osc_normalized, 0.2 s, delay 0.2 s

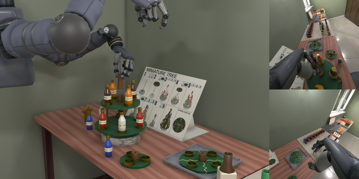R 476 -337 1334, 31 29 -90, 69 -72 0, 43, tips 14 18 124, 24 75 125, 6 76 125, -10 40 66, -22 39 60. L 507 72 1079, -26 -21 -94, -63 78 0, 15, tips 15 -29 125, 24 -59 126, 6 -60 125, -10 -42 56, -22 -41 51. Base. Camera 34 -1324 1409, 35 90 -26, 93 -36 0

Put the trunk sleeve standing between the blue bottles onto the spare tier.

[0.000, 0.000, 0.000, 0.000, 0.000, 0.000, 0.11, 0.000, 0.000, 0.000, 0.000, 0.000, 0.000, 0.000, 0.000, 0.000, 0.000, 0.000, 0.000, 0.000, 0.000, 0.000, 0.002, 0.001, -0.022, 0.000, 0.000, 0.000, 0.99, 0.000, 0.000, 0.000, 0.000, 0.000, 0.000, 0.000, 0.000, 0.000, 0.000, 0.000, 0.000, 0.000, 0.000, 0.000, 0.000, 0.000, 0.000]
